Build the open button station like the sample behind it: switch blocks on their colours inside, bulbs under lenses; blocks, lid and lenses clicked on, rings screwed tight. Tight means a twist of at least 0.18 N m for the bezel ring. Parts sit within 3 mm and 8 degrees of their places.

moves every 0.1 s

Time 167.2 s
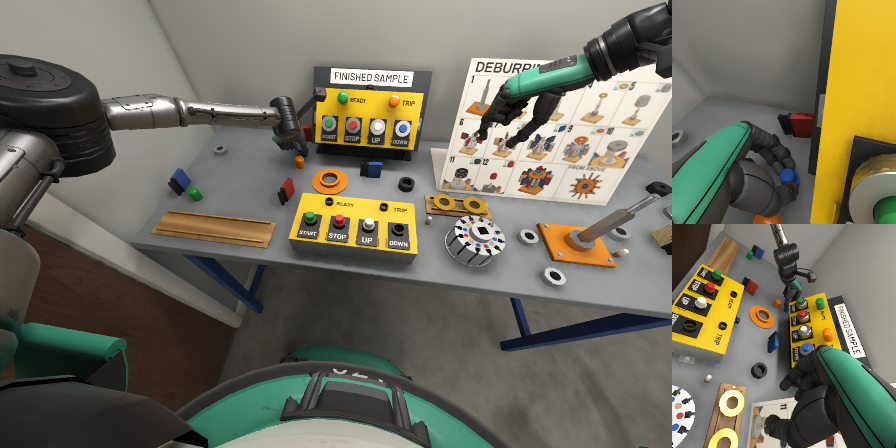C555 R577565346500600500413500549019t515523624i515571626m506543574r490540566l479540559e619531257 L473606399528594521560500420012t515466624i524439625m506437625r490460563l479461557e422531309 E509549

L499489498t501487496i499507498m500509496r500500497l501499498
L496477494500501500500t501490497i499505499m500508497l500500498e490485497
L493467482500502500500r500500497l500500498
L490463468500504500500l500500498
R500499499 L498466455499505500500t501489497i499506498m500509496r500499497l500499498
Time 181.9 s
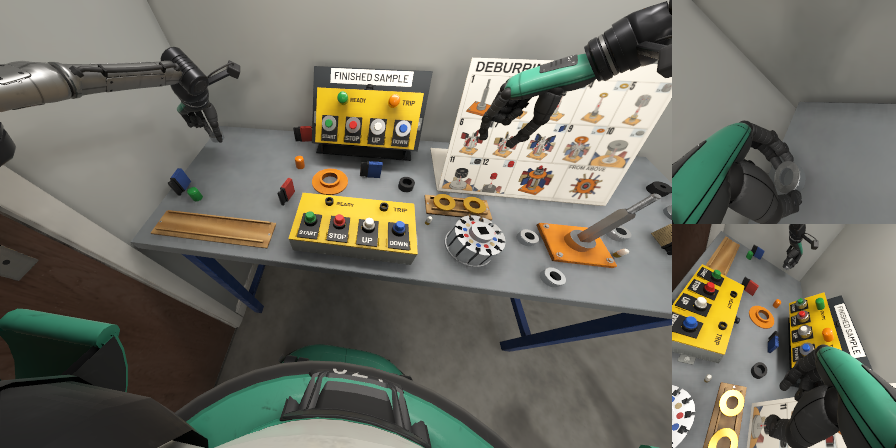C555 R578565346500600500413500549019t515523624i515571626m506543574r490540566l479540559e619530257 L413591398500600501565501424031t515476624i524430625m506430625r490460558l479460553e404523300 E509549

L543473456499491500500t502480495i498510498r500499498e486477487
L547482453499489500500t502479494i498511497m500509497l500499499e493482492
L548489452499488500500r499499499l500499499e497487496
L549493451499488500500t502480495e503490499
L549496451499488499500e507491503
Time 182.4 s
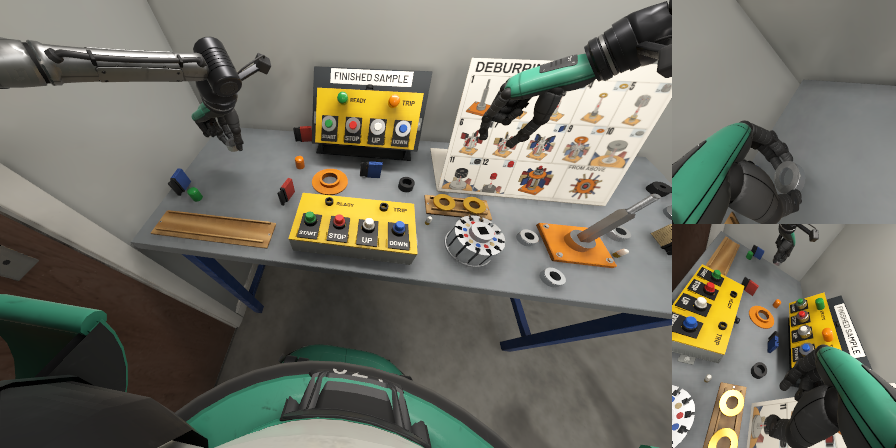C555 R578565346500600500413500549019t515523624i515571626m506543574r490540566l479540559e619530257 L436584374500600501578501438030t515476624i523430625m506430625r490458556l478458551e400515296 E509549

L549498451499488499500r500498499e513493508
L549500451499487500500e516494510
L549500450499488500500t501481495i499510498e521496513
L549501450499488500500e526496515
L549500451499489500500t501482495m500508498
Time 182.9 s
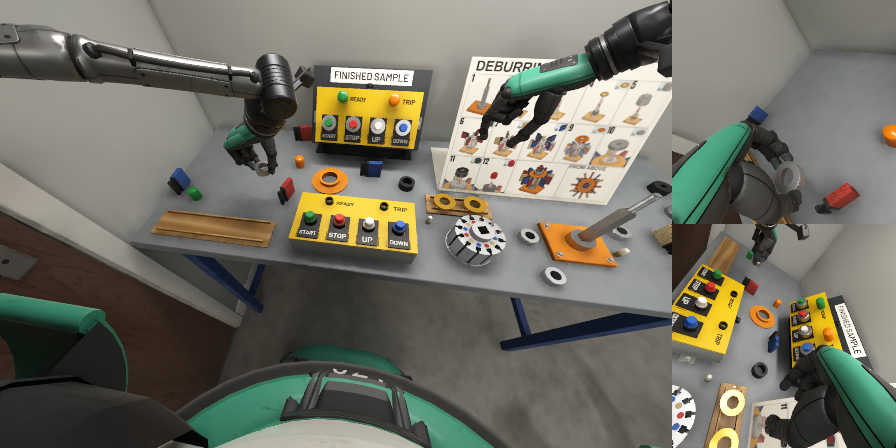C555 R578565345500600500413500549019t515523624i515571626m506543574r490540566l479540559e619530257 L459584350500600501589501455030t515476624i524430625m506430625r490457556l478458551e408511300 E509549

L550499451499489500500t501483496m500507498
L550501450499490499500i499509498e537495515
L547500453499492499500t501484496e542487512
L541500458499494500500t501485496i499508498m500507498e542479507
L531502469499496500500e535487505
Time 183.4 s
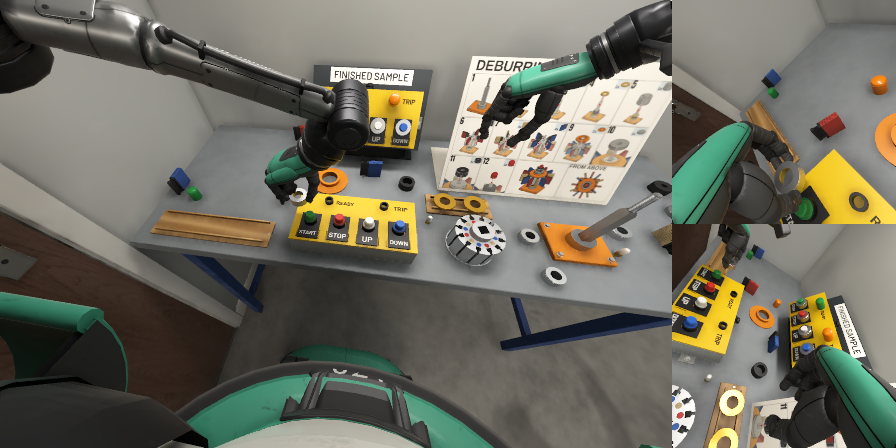C555 R578564345500600500413500549019t515523624i515571626m506543574r490540566l479540559e619530257 L481583327499600501595501468031t515476624i524430625m506430625r490457556l478458551e427506306 E509549

L519509481499497500500t501486497m500506498e522496504
L509511491t501485496m500507498e511505504
Lt501488498i499506499m500505499e504503502
L500501499
Lt501488497m500505498
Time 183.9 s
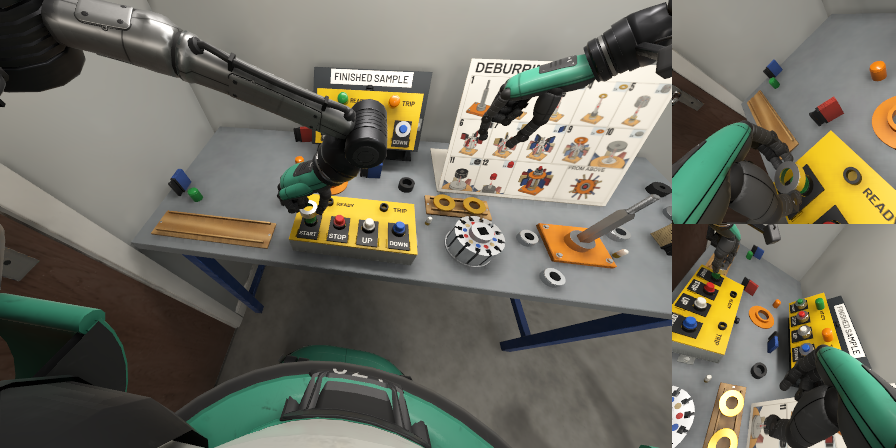C555 R578565346500600500413500549019t515523624i515571626m506543574r490540566l479540559e619530257 L485587324500600500595500470031t515476624i524430625m506430625r490457556l478458551e433506308 E509549

hold
Lt501490498m500505498
hold
L501500500t501487497i499508498m500506498
L501499500t501486497
Lt501485496i499508498m500507498
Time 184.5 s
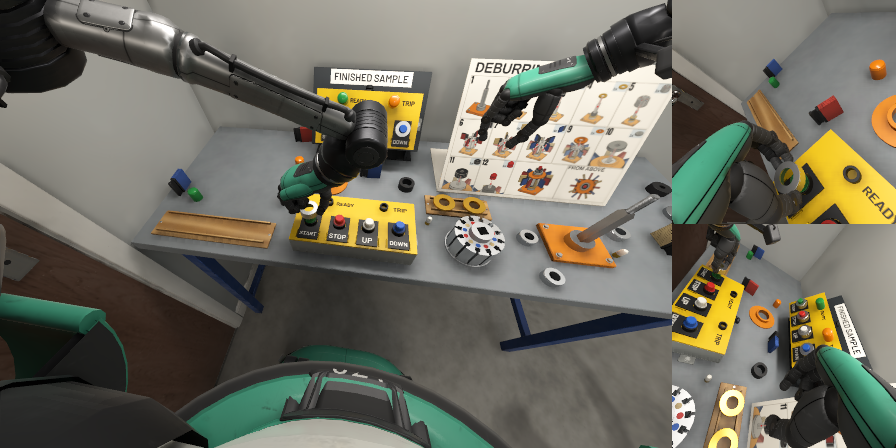C555 R578565346500600500413500549019t515523624i515571626m506543574r490540566l479540559e619530257 L485587324500600500595500470031t515476624i524430625m506430625r490457556l478458551e433507308 E509549

hold
hold
L499506500
L499511500
L499513499
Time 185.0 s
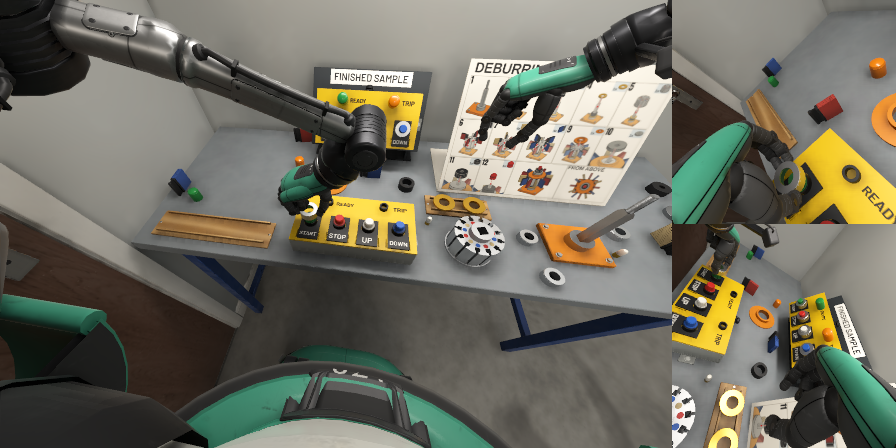C555 R578565346500600500413500549019t515523624i515571626m506543574r490540566l479540559e619530257 L485589324499600500595500470031t515476624i524430625m506430625r490457556l478458551e434508309 E509549

L500510500
L500508500
L500507500
L500506499
L500506499
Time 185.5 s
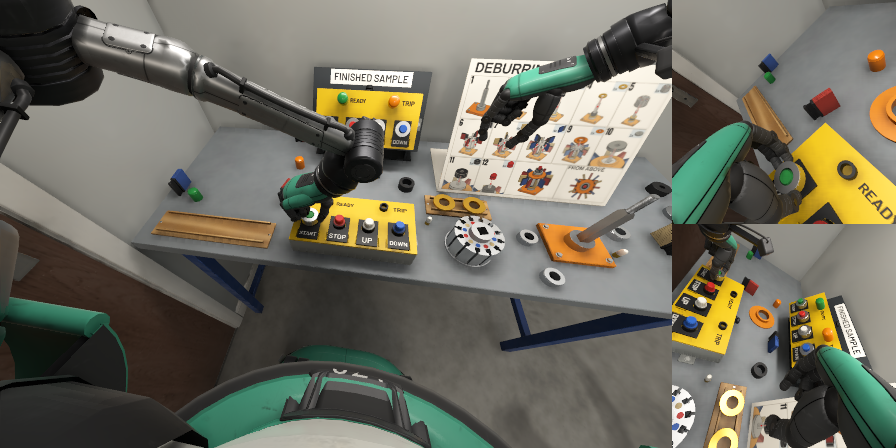C555 R578565346500600500413500549019t515523624i515571626m506543574r490540566l479540559e619530257 L485594324500600500595500470031t515476624i524430625m506430625r490457556l478458551e434510309 E509549

hold
L500501500
L500501500t502483496i499509498m500508498
Lt502481496i499510498m500509498
Lt502479494i499511497m500510497
L500501500500506499500
L500501500500517499500t502480495i499511498m499509497
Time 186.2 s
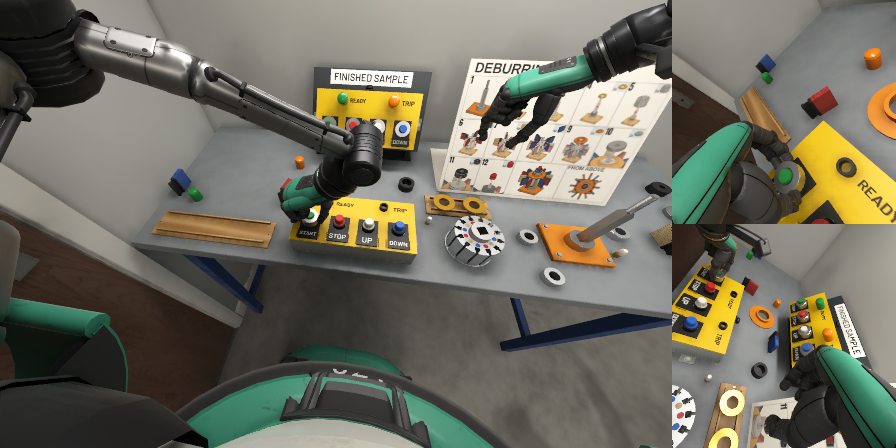C555 R578565346500600500413500549019t515523624i515571626m506543574r490540566l479540559e619530257 L485594324500600500594500465030t515476624i524431625m506431625r490457556l478458551e434510309 E509549

L500501500500532500500t502481495i499510498e489490495
L500501501500548500500
L499501501500559500500t502482496m500508498e466484486
L499500500500563500500t502483496i499509498m501507498
L500500499499564500500t502484496i499508498m501506498e439510478
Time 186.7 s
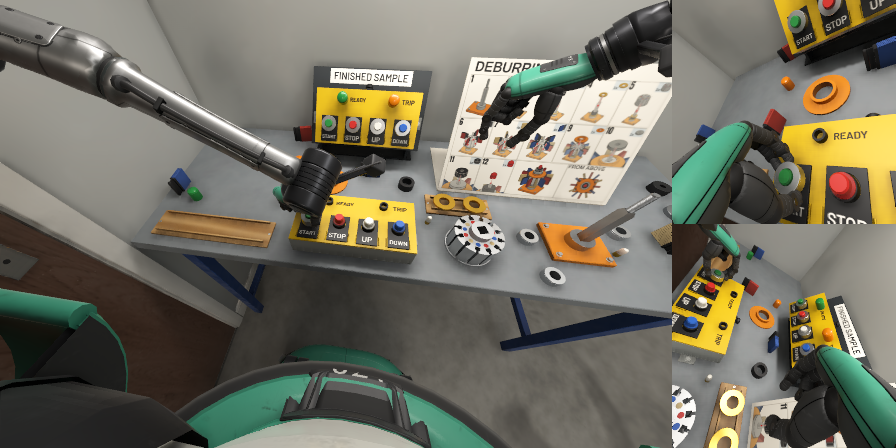C555 R578564346500600500413500549019t515523624i515571626m506543574r490540566l479540559e619530257 L485594324500600500533500406030t515476624i525431625m506431625r490457556l478458551e422504304 E509549

L500500500499564499500t501485497i498507499m501505499e425533470
L499500500500563499500t501486497
L499500500501560499500i499506499
L500500500501555500500t500488497m500504499
L500501500500546499500t499490498i499506499m500503499e481497479
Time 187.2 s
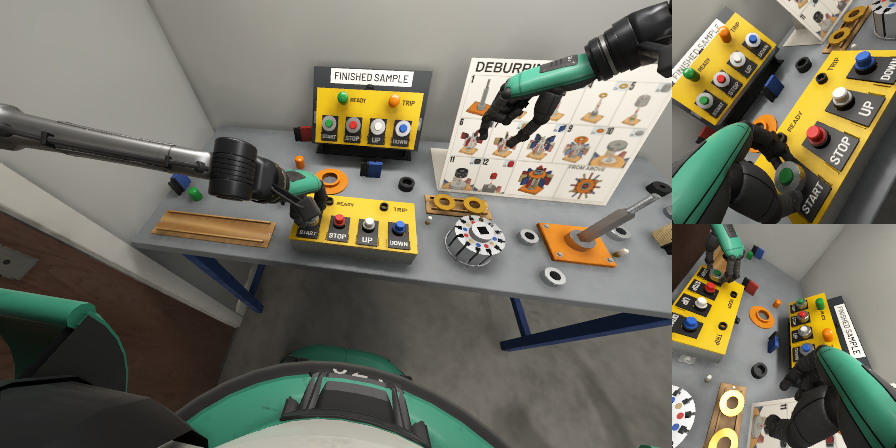C555 R578565346500600500413500549019t515523624i515571626m506543574r490540566l479540559e619530257 L485594324499600500437499422031t516477624i524430626m506431625r490457556l478458551e393514289 E509549

L500501500500538499500t499491498i499505499
L500501500499534499500
L500501501499532500500t500490498e502492500
L500500501500531500500t500489498i499506499m500504499e500507502
L500501501500531500500t500487497i499507498m500505498e495524503
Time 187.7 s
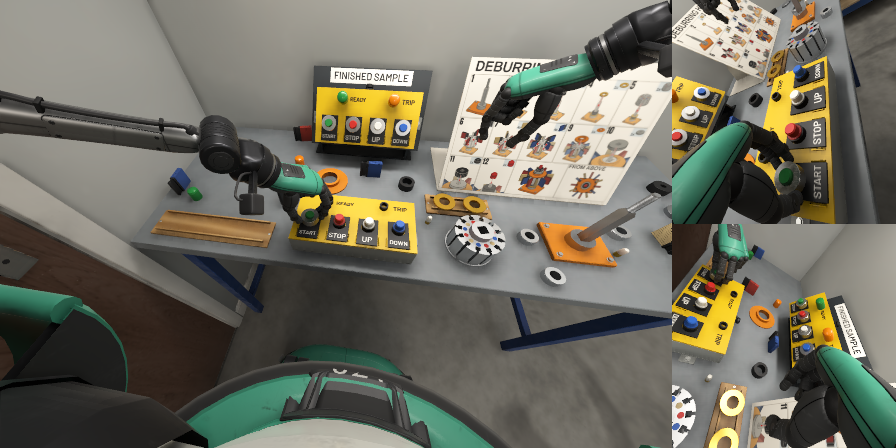C555 R578565346500600500413500549019t515523624i515571626m506543574r490540566l479540559e619530257 L485594324499600501405500468031t516477624i524430626m506431625r490457556l478458551e391511286 E509549

L500501501499531500500t500486497m500505499
L499501500499535500500m500504499
L500501500499542500500t499484496i499508498m500506498
L500501501499550500500t499483496i498510498m500507498
L500501501499557500500e530512529
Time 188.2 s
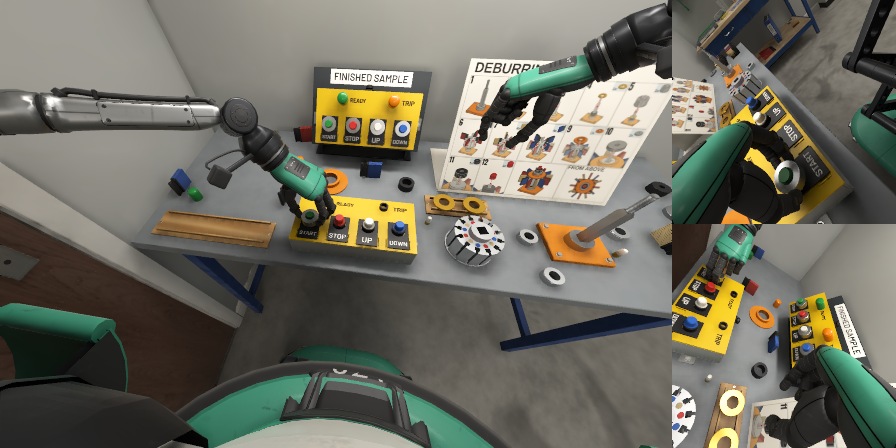C555 R578565346500600500413500549019t515523624i515571626m506543574r490540566l479540559e619530257 L485594325500600501407499537030t516476624i524430625m506431625r490457556l478458551e395521292 E509549

L501501500499561500500t499483496
L501501500499563500500t499484496e547505533
L501501500499564501500
L501501500499564501500t499486497i499509498m500506498e552502526
L501501500499564501500t499487497e549499520
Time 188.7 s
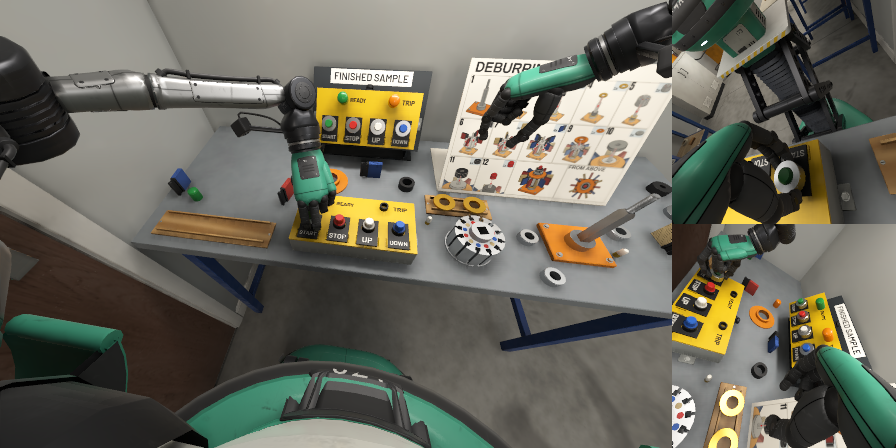C555 R578565346500600500413500549019t515523624i515571626m506543574r490540566l479540559e619530257 L485594325501600501488500599030t516475624i524430626m506430625r490457556l478458551e416524306 E509549

L500501500499563501500t498488497
L500501500500563501500i499508498e540495511
L501501499500564501500
L501501499500560501500t500487497i499508498e525490504
L501500500500540502500t501484496i498509498m500507498
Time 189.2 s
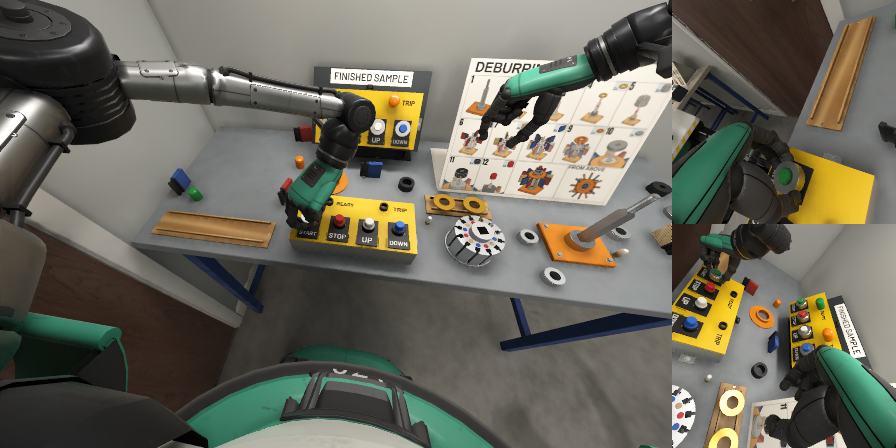C555 R578565346500600500413500549019t515523624i515571626m506543574r490540566l479540559e619530257 L485594324501600500580499560030t515476624i525430625m506430625r490457556l478458551e433521311 E509549

Lt501482496i498510498m500508498
Lt501481495i498511498
hold
Lt501483496
Lt500491498i499505499m500504499
L501500500500499500500t500499500i500500499m500501500
L501500500500495500500t500501500i500499500m500499500
L501500500500491500500t500502500i500499500m500498500
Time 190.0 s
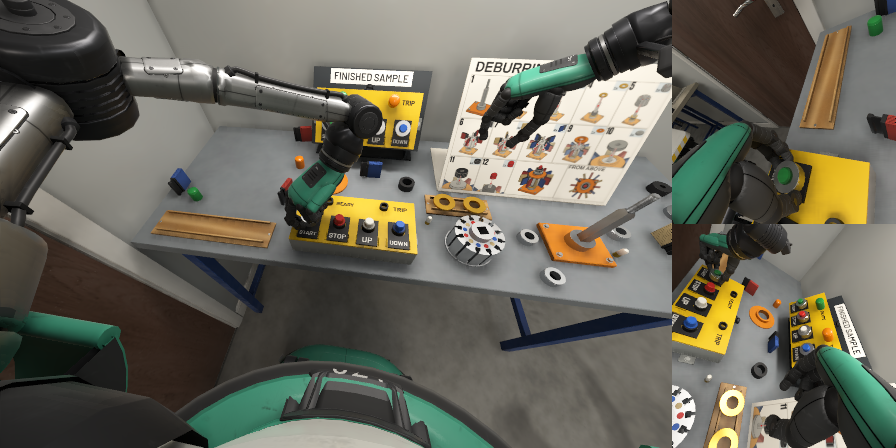C555 R578565346500600500413500549019t515523624i515571626m506543574r490540566l479540559e619530257 L485594324500600499582500557033t515476624i524428625m506429625r490457556l478458551e434520311 E509549

L500500500501478500500t500502500i500498500m500498500
L500500500501459500500t500503500i500498500m500498500e486506498
L499500500500445500500t500505500i499495500m500495500r500502504l500501503
L499499501500439500500r500501503e470505493
L498499500500438500500i499497500m500497500r500502507l501502506
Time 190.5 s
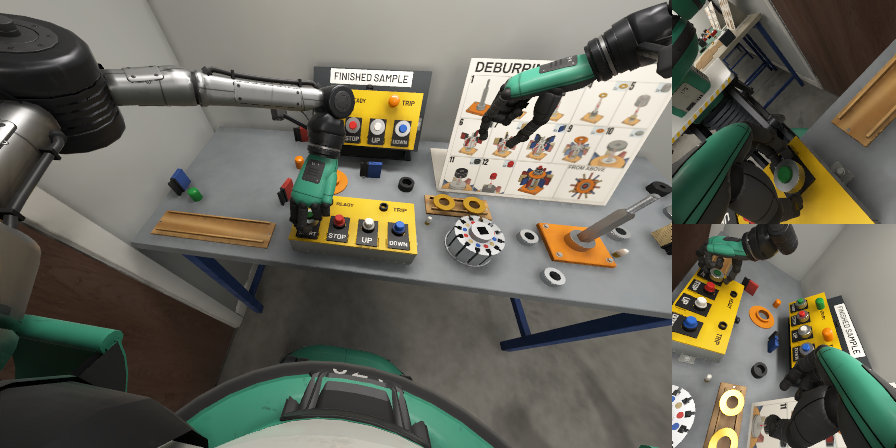C555 R578565346500600500413500549019t515523624i515571626m506543574r490540566l479540559e619530257 L485595325500600500527500596043t514481624i524424626m506423625r490458558l478459553e426524310 E509549

L498499500500438500500t501502500r500501504e457501485
L499499499500438500500r500500504l500500503
L499499499500438500500r500500502l500500502e451497475
L499499498500438499500i500501500r500500502l500500502
L499499498500438499500e454494467
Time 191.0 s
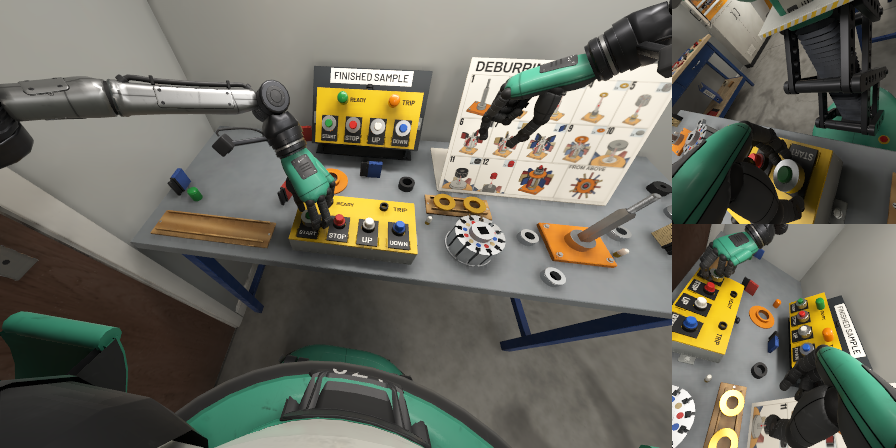C555 R578565346500600500413500549019t515523624i515571626m506543574r490540566l479540559e619530257 L485594325499600500429499570045t515483624i523423626m506423625r490459564l478461558e404523300 E509549

L500498499500441499500r500500502
L501497499501446499500r500501501e470487471
L501499498501450500500r500501501
L501499498501456500500r500501501
L501499498500460499500
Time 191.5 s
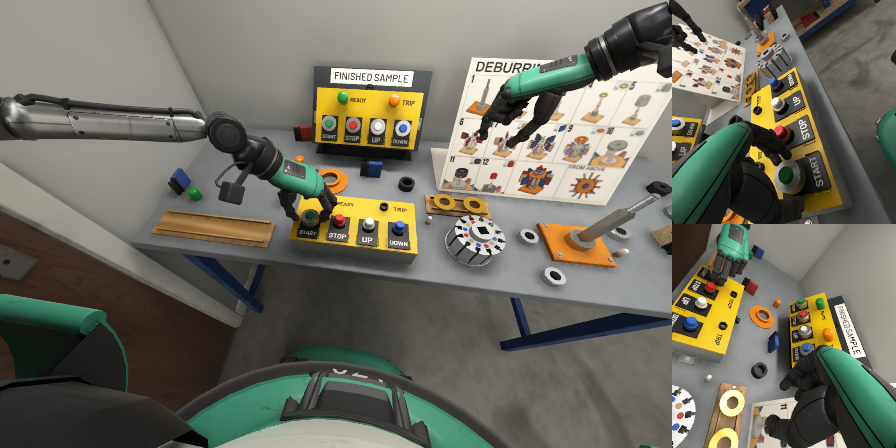C555 R578565346500600500413500549019t515523624i515571626m506543574r490540566l479540559e619530257 L484594325499600500401499487045t515483624i523423626m506423625r490460566l478461559e391518287 E509549

L500499498500463499500e490503490
Re500499500 L500499498500463500500e491518493
L500500500500460500500e494526497
L500499502501457500500e500522504
L501499502501452500500
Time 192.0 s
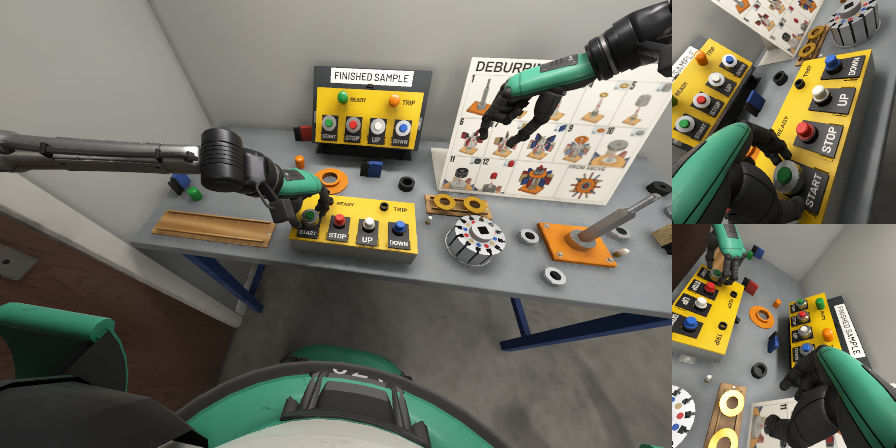C555 R578564346500600500413500549019t515523624i515571626m506543574r490540566l479540559e619530257 L484594324500600499430499428045t515483624i523424626m506423625r490460566l478461559e388524285 E509549

L501499501501446500500l500500501
L502500500501442500500
L501500501501439501500e549504543
L501500501500438501500
L501500501500438501500e557507535
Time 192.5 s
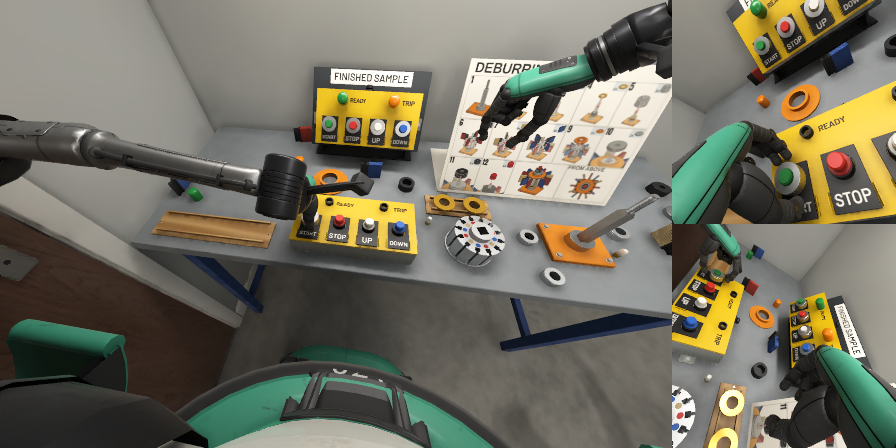C555 R578565346500600500413500549019t515523624i515571626m506543574r490540566l479540559e619530257 L485594324501600500521500402045t515483624i523424626m506423625r490460566l478461560e406528301 E509549

L501501499499438501500e558494529
L501500499499439502500e557473522
L500499500500453502500e544470513
L500498500500475502500
hold
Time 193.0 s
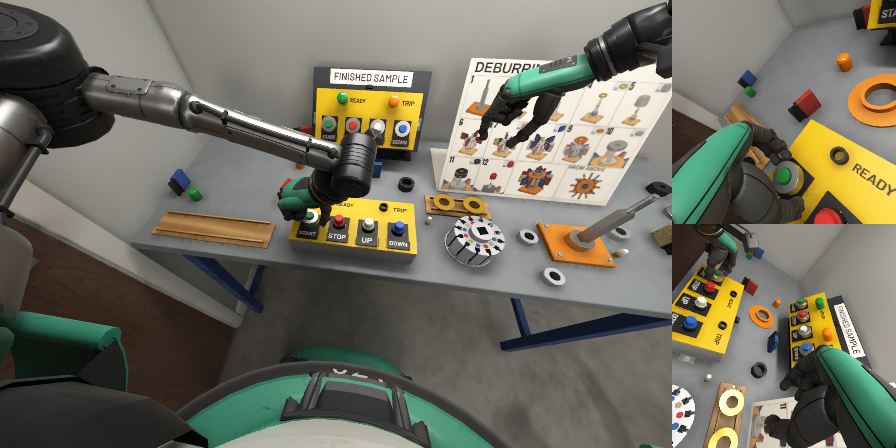C555 R578565346500600500413500549019t515523624i515571626m506543574r490540566l479540559e619530257 L485595324500600501587500451045t515483624i523424626m506423625r490460566l478461560e427521310 E509549

hold
hold
L500500500500501500500t500497500i500504500m501503500e501495500
L500500500500503500500t500495500i500506500m501505500e501491499
L500500500500504500500e501490499
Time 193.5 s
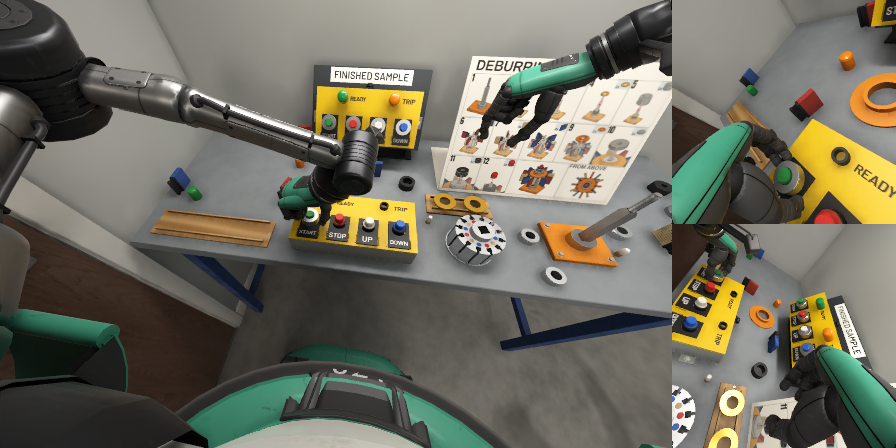C555 R578564345500600500413500549019t515523624i515571626m506543574r490540566l479540559e619530257 L485594324500600500587500450040t515481624i523427626m506425625r490460566l478461560e428519310 E509549

L500499500500506500500t500496500i500505500m500505500e500487498
L500500499500515500500t500496500m500504500
L500499500500526500500t500501500i500502500m500501500
L500500499499541500500t500495499i500504499m500503499r500500499l501500499
L499499499499552500500t501487497i499508498m500506498r500500497l501500497
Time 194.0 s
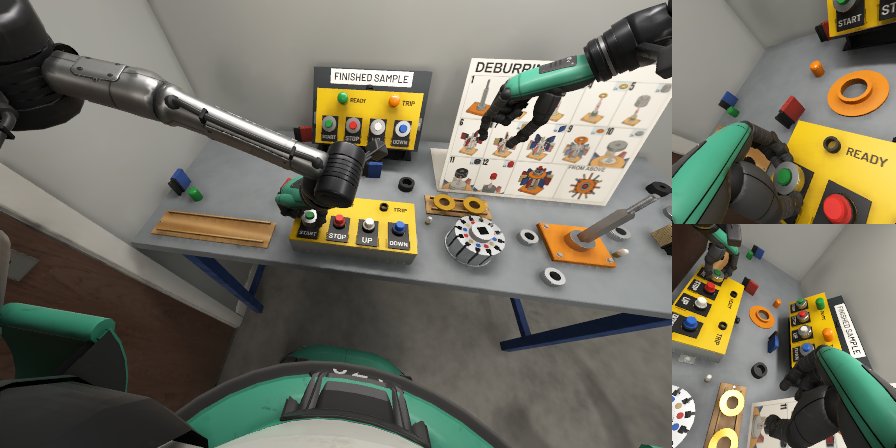C555 R578565346500600500413500549019t515523624i515571626m506543574r490540566l479540559e619530257 L485595324500600500564500423033t516478624i524430626m507429625r490460566l478461560e423515308 E509549

L499498499500558499500t501480495i499511497m499510497
L499498499500559499500r500500497
L499498499500560499500t500480495i499512497m499510497r500500497l501500498
L499498499500559500500r500500497l501500498
L498499500500555499500m500510497r500500497l500500498
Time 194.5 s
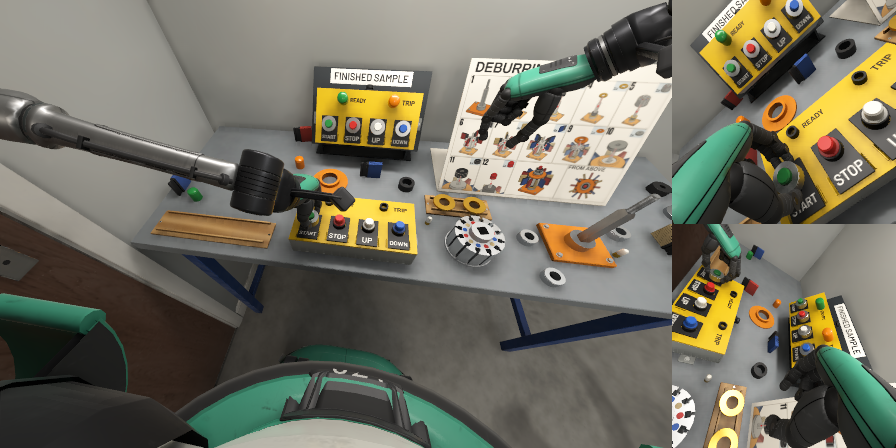C555 R578565346500600500413500549019t515523624i515571626m506543574r490540566l479540559e619530257 L485595324499600499469499405030t516475624i524431625m506430625r490460562l479460556e398515293 E509549

L498499500500551499500t500483495m500509497r500500497l500500498e474498472
L498499500500546499500t499485496i499510498m500508497l500500498
L499499500500539499500t499488497i499509498m500507498r500499497l500499498
L499499501499534499500t499489497i499508498m500506498l500499498e498496497
L499499502499533499500t499491498l500499498e498509501
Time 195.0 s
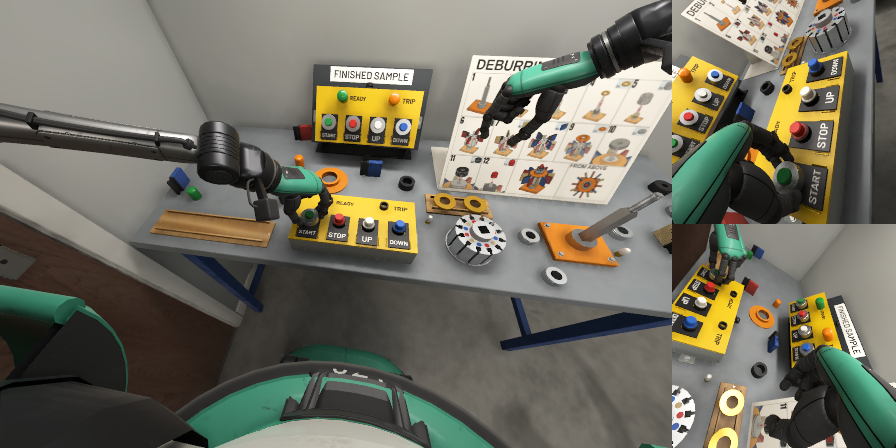C555 R578564345500600500413500549019t515523624i515571626m506543574r490540566l479540559e619530257 L484594324499600500412499452030t516476624i524431626m506430625r491460558l479460553e390512285 E509549

L499499502500535500500r499499499e497521504
L499499502500536499500t500489498l500499499e499529505
L499499502499538500500t500487497i499509498m500507498r499499499e504528510
L499499502499545500500r500498499
L499500502499553500500t499487497
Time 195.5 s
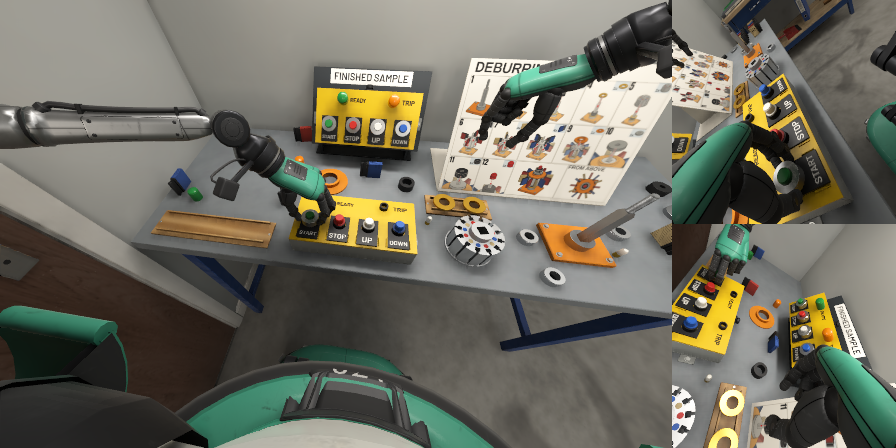C555 R578565346500600500413500549019t515523624i515571626m506543574r490540566l479540559e619530257 L485595324499600501401499515030t516476624i524431626m506430625r490458556l478458551e392524290 E509549

L499500502498558499500i498509498e534508531
L500500502498560500500t499488497
L500500502499560500500e545503531
L501500501499560500500t499489498m500507498
L501500501499560500500t499488497e548499524
